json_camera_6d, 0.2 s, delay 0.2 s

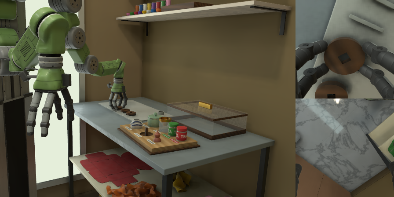R -255 65 763, -3 98 19, 19 -18 96, 126, tips 18 -74 147, 18 74 147, -18 74 147, -18 -74 147. L -186 49 1788, -3 98 19, 60 -14 79, 45, tips 18 31 147, 18 -31 147, -18 -31 147, -18 30 147. Base. Camera 429, 3 -98 -19
{"right": {"position": [-0.255, 0.065, 0.763], "rotation": [-0.981, -0.068, 0.179, 0.189, -0.184, 0.965], "gripper": 0.126, "thumb": [0.018, -0.074, 0.147], "index": [0.018, 0.074, 0.147], "middle": [-0.018, 0.074, 0.147], "ring": [-0.018, -0.074, 0.147]}, "left": {"position": [-0.186, 0.049, 1.788], "rotation": [-0.797, -0.143, 0.587, 0.604, -0.136, 0.786], "gripper": 0.045, "thumb": [0.018, 0.031, 0.147], "index": [0.018, -0.031, 0.147], "middle": [-0.018, -0.031, 0.147], "ring": [-0.018, 0.030, 0.147]}, "base": [0.000, 0.000, 0.000]}

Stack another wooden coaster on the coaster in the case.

{"right": {"position": [-0.255, 0.065, 0.763], "rotation": [-0.981, -0.068, 0.179, 0.189, -0.185, 0.964], "gripper": 0.126, "thumb": [0.018, -0.074, 0.147], "index": [0.018, 0.074, 0.147], "middle": [-0.018, 0.074, 0.147], "ring": [-0.018, -0.074, 0.147]}, "left": {"position": [-0.186, 0.049, 1.788], "rotation": [-0.797, -0.142, 0.586, 0.603, -0.135, 0.787], "gripper": 0.028, "thumb": [0.018, 0.020, 0.144], "index": [0.018, -0.015, 0.143], "middle": [-0.018, -0.017, 0.143], "ring": [-0.018, 0.015, 0.143]}, "base": [0.000, 0.000, 0.000]}
